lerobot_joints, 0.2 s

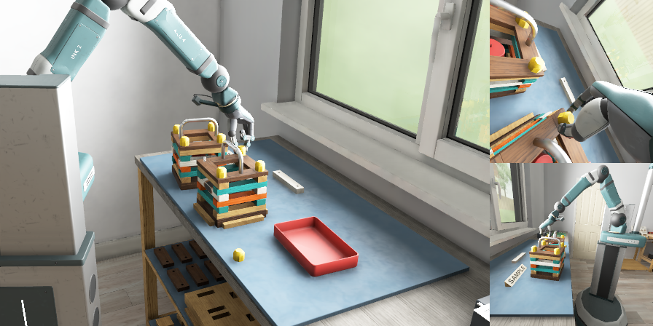R joints 62 28 109 11 -19, 325 -486 178, -20 -4 -98, 68 -72 -11, 12, tips 16 27 124, 16 64 125, 7 43 70. Torso joints 663. Base. Camera -1079 -396 714, 92 -7 -38, -6 -100 3
{"j1.pos": 61.7, "j2.pos": 27.8, "j3.pos": 108.9, "j4.pos": 11.3, "j5.pos": -18.8, "grip.pos": 12, "thumb_x.pos": 16.3, "thumb_y.pos": 27.1, "thumb_z.pos": 124.2, "index_x.pos": 16.0, "index_y.pos": 64.3, "index_z.pos": 124.5, "middle_x.pos": 6.7, "middle_y.pos": 43.4, "middle_z.pos": 69.5, "t1.pos": 662.7, "forward.pos": 0.0, "left.pos": 0.0, "turn_left.pos": 0.0}

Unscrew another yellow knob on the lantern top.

{"j1.pos": 61.4, "j2.pos": 27.7, "j3.pos": 109.3, "j4.pos": 10.3, "j5.pos": -23.3, "grip.pos": 15, "thumb_x.pos": 15.2, "thumb_y.pos": 26.4, "thumb_z.pos": 124.2, "index_x.pos": 15.9, "index_y.pos": 67.1, "index_z.pos": 124.6, "middle_x.pos": 6.7, "middle_y.pos": 43.4, "middle_z.pos": 71.5, "t1.pos": 662.7, "forward.pos": 0.1, "left.pos": 0.0, "turn_left.pos": 0.0}
